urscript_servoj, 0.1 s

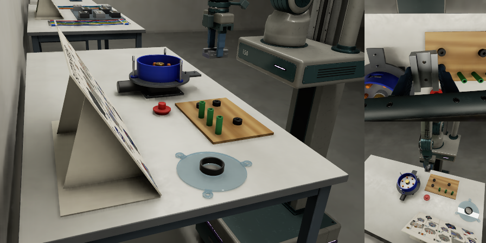R joints 2 13 6 145 -2 23 3, 348 20 173, 0 1 -100, -5 100 1, 44. Torso joints 612. Base. Camera 897 981 431, -38 -82 -42, -91 40 4
servoj([0.0346, 0.2199, 0.1058, 2.5273, -0.0404, 0.3985, 0.0605])
rq_move(154)
set_torso([0.612])
set_base([0.000, 0.000, 0.0000])

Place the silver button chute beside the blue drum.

servoj([0.1690, 0.2117, 0.0632, 2.5057, -0.0367, 0.4282, -0.0843])
rq_move(177)
set_base([0.000, 0.000, 0.0001])
